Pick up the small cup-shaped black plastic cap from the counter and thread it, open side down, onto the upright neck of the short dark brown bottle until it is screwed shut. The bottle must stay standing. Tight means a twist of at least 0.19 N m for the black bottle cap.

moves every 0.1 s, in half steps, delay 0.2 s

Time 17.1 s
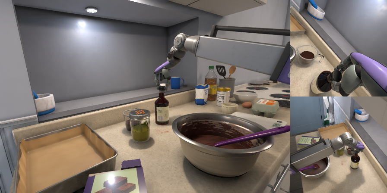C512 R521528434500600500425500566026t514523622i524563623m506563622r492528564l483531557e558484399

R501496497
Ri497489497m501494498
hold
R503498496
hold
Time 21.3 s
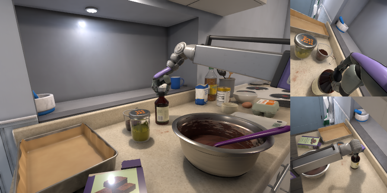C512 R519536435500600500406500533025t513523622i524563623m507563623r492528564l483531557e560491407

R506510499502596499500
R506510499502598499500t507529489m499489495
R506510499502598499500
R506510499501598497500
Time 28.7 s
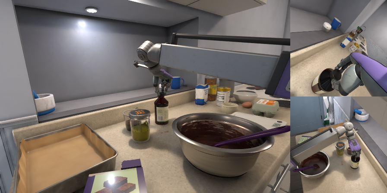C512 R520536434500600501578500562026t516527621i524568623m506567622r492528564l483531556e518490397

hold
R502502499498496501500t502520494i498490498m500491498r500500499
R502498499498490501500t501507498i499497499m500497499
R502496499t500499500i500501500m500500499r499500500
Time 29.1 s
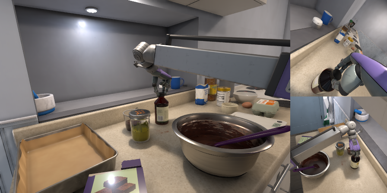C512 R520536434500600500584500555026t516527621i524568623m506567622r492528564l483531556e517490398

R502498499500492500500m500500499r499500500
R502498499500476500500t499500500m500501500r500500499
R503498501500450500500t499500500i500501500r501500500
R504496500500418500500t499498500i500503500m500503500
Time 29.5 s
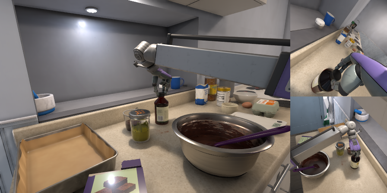C512 R520535434500600500580500560030t516525622i524570623m506569622r492528564l483531556e519490397

R503496501501392502500t499493500i500506500m500506500r500500503l500499504
R504496498501378502500m500506500r499499505l499500505
R503496501501378502500t500496500r499502508l499500509
R502496499501376502500t500499500i499501500r499501506l500501506
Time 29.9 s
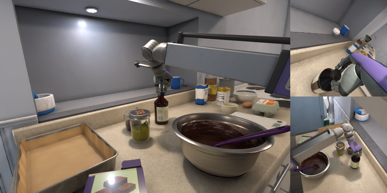C512 R520535435500600499534501594037t515521622i524574623m506573622r493528566l483531558e534490389

R503496501501376502500l501500506
R503496501502376504500r500501503l500500505
R503496501500380504500r500501503l500500504
R503496501500398504500
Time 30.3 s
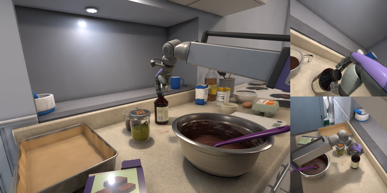C512 R520535435502600499453501588042t515519622i524576623m506575622r492529574l483531566e553490394

R502496499499424503500r499501502l500501502
R502498499499456503500
R502498499l500501502
hold
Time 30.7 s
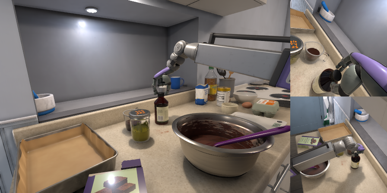C512 R520535435501600501409500542042t515519622i523576623m506575622r491531577l482531569e560490406

hold
Rt500503500i500497500m500498500
Rt500505500i500495500m500496500
Ri500495500
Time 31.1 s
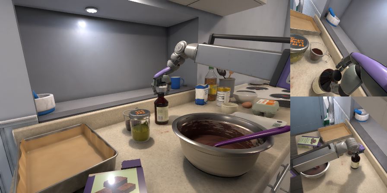C512 R520535435500600500409500541041t515519622i523576623m506575622r491531578l482532570e560490406

Rt500504500i500495500m500496500
Rt500503500i500495500m500496500
Rt500503500i500495500
Rt500504500i500494500m500496500
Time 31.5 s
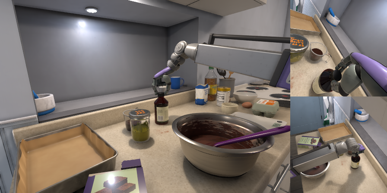C512 R520535435500600500409500541031t515524622i523569623m506570622r491531578l482532570e560490406

Rt500505499i500497500m500499500
Rt501517495i499491498m500493498r500499497l501500498
Rt503529489i498485496m500487495r501499496l502499496
R502502499t504531487i498483495m499485494
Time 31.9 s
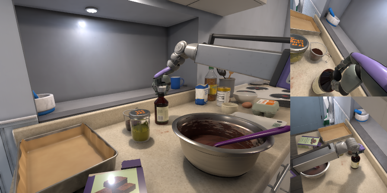C512 R520535435500600500409500541028t515526622i524568624m506569623r491531578l482532570e560490406

R502506499t504532486i497481494m499483493r500499496l502500496
R501510497500510500500i497481495m499484494r500499496l502500496
R502512499500528500500r500499496
R502512499499554498500r500499496l501499496
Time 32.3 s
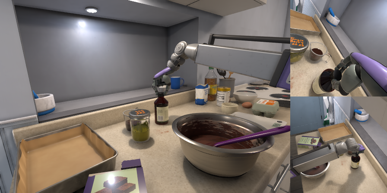C512 R520536435500600500409500543025t515527621i523567623m506567622r492530573l483531564e560491406

R502512499499578498500r500499496l500499496
R502510499500584500500
R502510499502572499500r500499496l500500498
R502510499502548499500r500499496l500501499
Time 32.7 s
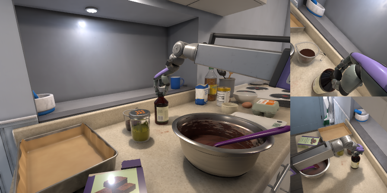C512 R520536435499600500437500578025t515528621i524567623m505567622r492528569l484530559e555491396

R502510499499524498500
R504510500
R504510500499502498500t505531487r500501498l500501499
hold
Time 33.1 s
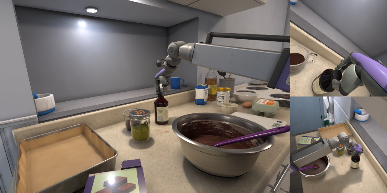C512 R520536435500600500455500589025t514528621i524567623m505567622r492528566l483531558e551491393

hold
Rr500501498
R503516501
R503520501498502501500
R502520499497516499500
R502522499497532499500
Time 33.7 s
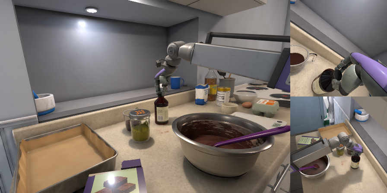C512 R520536435500600501455499589025t515528621i524567623m505567622r492529564l483531556e551492392

R500522500499540498500
R500524500499542498500
R501524502497544499500
R501524502497544499500
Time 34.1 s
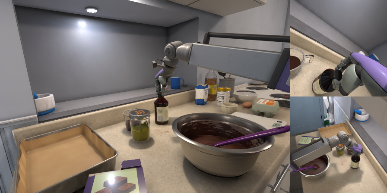C512 R519536435499600501474499597024t512528621i524566623m505568622r492529564l483531556e545492390

R501524502497544499500
R501524502498544501500
R501524502498544501500t510531487
R501526502498544501500
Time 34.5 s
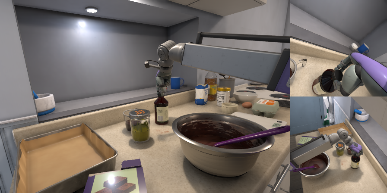C512 R519536435499600501506499600024t507528621i524564623m506568622r492529564l483531556e538492389

R501524502496544500500
R501524502496544500500
R501524502497546499500
R500524500498546501500
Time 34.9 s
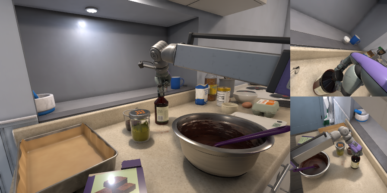C512 R519536436498600501530500595022t503529620i524563623m506569622r492529564l483531556e531492391

R500524500498544501500
R500524500496542502500
R498526501498528501500
Rt518529489i498487496
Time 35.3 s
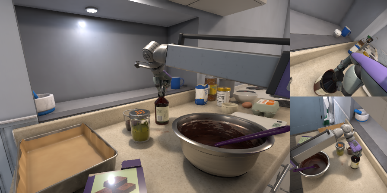C512 R519537436498600502556500583021t500529619i524561622m506569622r492529564l483531556e524492393

R500524500
hold
hold
R500524500496508502500
R501524502496518502500
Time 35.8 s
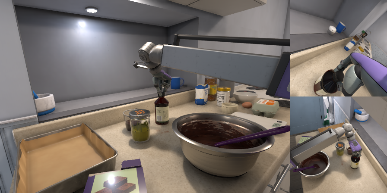C512 R519537436498600502563500578020t498529619i524560622m506569622r492529564l483531556e522492394

R501526502498528501500
R501526502498532501500
R500524500498526501500
hold
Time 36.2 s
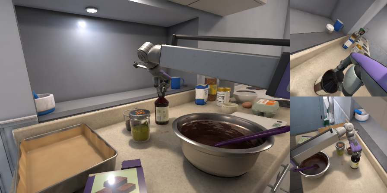C512 R519537436498600502572500570019t497530618i524559622m507569622r492529564l483531556e519492397

R500524500499506503500
hold
hold
R500516500496488497500t516522494i498493497m499487495
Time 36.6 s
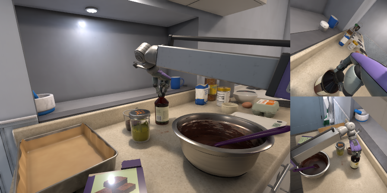C512 R519537436498600502577500563019t496530618i524558622m507569622r492529564l483531556e518492398

R501508497496474495500t506507499i499498499m500495499
R501502497496470497500t500499500i500501500m500501500r500500501
R503496496499476498500r500500501
R503494496500486500500t499500500m500501500r500500499
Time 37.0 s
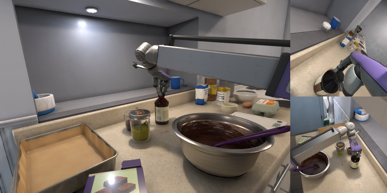C512 R519537436500600500570500572021t496529618i525560622m507570623r492529564l483531556e520491396

R503492496t500500499i500501500m500501500r500500499
R504490498t501498500i500503500m500503500r499500500
R504482498t507493502i500510501m500506500r500500503l500500502
R504466498t514489503i499516501m500509500r500499506l500500508
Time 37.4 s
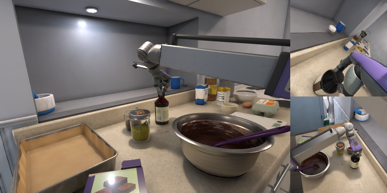C512 R518536436501600500563500577025t495527618i525561622m507571623r493529564l483531556e522490394

R504446498t515488503i499516501m500511500r499501509l500500510
R502426499t511489502i499514500m500512500l500500506
R502416499t506493501i500509500m500508500r499502505l500500505
R502422499t503496500m500504500r500501503l500500504
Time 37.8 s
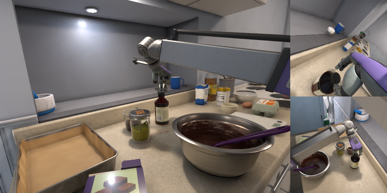C512 R519528436500600500564500577050t510515621i524578623m507582623r492529572l483531564e522482395

R502436499t502499500m500499500r500501503
R502462499r500501502
R501484497m500498500l500501502
hold
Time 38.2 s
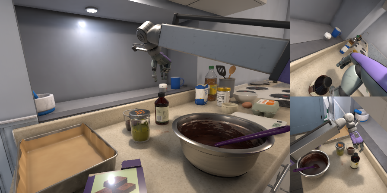C512 R519514436500600500564500577060t514510622i524585623m507587623r491531577l482531568e521471395

hold
Rl500501502
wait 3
R503500501
hold
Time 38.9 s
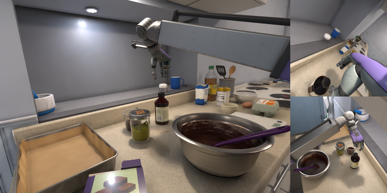C512 R519514436500600500564500577060t514511622i524585623m507586623r491532578l482532570e521471395

hold
hold
hold
hold
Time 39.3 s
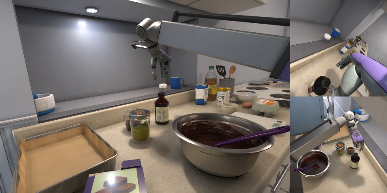C512 R519514436500600500564500577060t514511622i524585623m507586623r491532578l482532570e521471395

hold
hold
hold
hold
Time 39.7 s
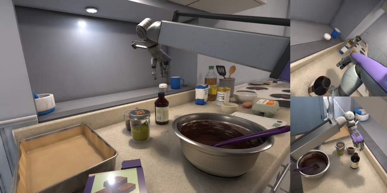C512 R519514436500600500564500577060t514511622i524585623m507586623r491532578l482532570e521471395

hold
hold
hold
hold
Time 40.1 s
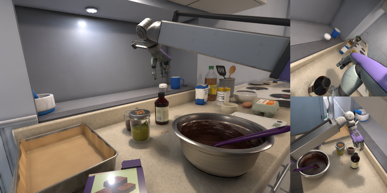C512 R519514436500600500564500577060t514511622i524585623m507586623r491532578l482532570e521471395

done
